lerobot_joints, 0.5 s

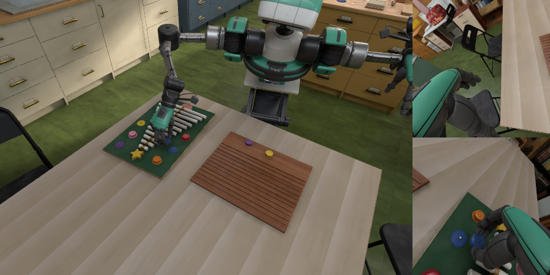R joints 117 79 -108 109 61 -57 53, 578 -378 59, 1 1 -100, 97 -23 0, 21, tips 15 28 124, 24 65 125, 6 65 125, -10 42 56, -22 42 51. L joints 116 86 -58 119 86 -99 40, 454 366 318, 0 0 -100, -98 -18 0, 96, tips 15 12 123, 21 -106 124, 4 -106 125, -13 -107 122, -28 -104 102. Torso joints 128. Base. Camera 1214 -52 760, -69 -17 -70, -26 97 2
{"right_j1.pos": 117.1, "right_j2.pos": 79.2, "right_j3.pos": -107.5, "right_j4.pos": 108.7, "right_j5.pos": 60.7, "right_j6.pos": -56.7, "right_j7.pos": 53.3, "right_grip.pos": 22, "right_thumb_x.pos": 15.0, "right_thumb_y.pos": 28.4, "right_thumb_z.pos": 123.6, "right_index_x.pos": 24.2, "right_index_y.pos": 64.7, "right_index_z.pos": 125.1, "right_middle_x.pos": 5.8, "right_middle_y.pos": 64.7, "right_middle_z.pos": 124.5, "right_ring_x.pos": -10.3, "right_ring_y.pos": 42.1, "right_ring_z.pos": 56.5, "right_little_x.pos": -21.8, "right_little_y.pos": 41.8, "right_little_z.pos": 50.8, "left_j1.pos": 116.3, "left_j2.pos": 86.2, "left_j3.pos": -58.0, "left_j4.pos": 118.7, "left_j5.pos": 85.6, "left_j6.pos": -98.7, "left_j7.pos": 40.1, "left_grip.pos": 100, "left_thumb_x.pos": 15.1, "left_thumb_y.pos": 12.0, "left_thumb_z.pos": 123.1, "left_index_x.pos": 21.1, "left_index_y.pos": -105.7, "left_index_z.pos": 124.2, "left_middle_x.pos": 4.0, "left_middle_y.pos": -106.2, "left_middle_z.pos": 125.3, "left_ring_x.pos": -12.5, "left_ring_y.pos": -106.9, "left_ring_z.pos": 121.5, "left_little_x.pos": -28.1, "left_little_y.pos": -104.4, "left_little_z.pos": 102.2, "t1.pos": 128.2, "forward.pos": 0.0, "left.pos": 0.0, "turn_left.pos": 0.0}

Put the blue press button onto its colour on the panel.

{"right_j1.pos": 114.0, "right_j2.pos": 74.8, "right_j3.pos": -107.5, "right_j4.pos": 108.5, "right_j5.pos": 57.3, "right_j6.pos": -56.6, "right_j7.pos": 59.1, "right_grip.pos": 7, "right_thumb_x.pos": 18.0, "right_thumb_y.pos": 54.1, "right_thumb_z.pos": 114.1, "right_index_x.pos": 21.2, "right_index_y.pos": 49.7, "right_index_z.pos": 120.1, "right_middle_x.pos": 5.4, "right_middle_y.pos": 53.0, "right_middle_z.pos": 119.9, "right_ring_x.pos": -10.3, "right_ring_y.pos": 43.1, "right_ring_z.pos": 55.5, "right_little_x.pos": -21.4, "right_little_y.pos": 41.8, "right_little_z.pos": 50.6, "left_j1.pos": 116.4, "left_j2.pos": 86.1, "left_j3.pos": -58.0, "left_j4.pos": 118.7, "left_j5.pos": 85.6, "left_j6.pos": -98.8, "left_j7.pos": 40.1, "left_grip.pos": 100, "left_thumb_x.pos": 15.1, "left_thumb_y.pos": 12.0, "left_thumb_z.pos": 123.1, "left_index_x.pos": 21.1, "left_index_y.pos": -105.7, "left_index_z.pos": 124.2, "left_middle_x.pos": 4.0, "left_middle_y.pos": -106.2, "left_middle_z.pos": 125.3, "left_ring_x.pos": -12.5, "left_ring_y.pos": -106.9, "left_ring_z.pos": 121.5, "left_little_x.pos": -28.1, "left_little_y.pos": -104.4, "left_little_z.pos": 102.2, "t1.pos": 128.2, "forward.pos": 0.0, "left.pos": 0.0, "turn_left.pos": 0.0}
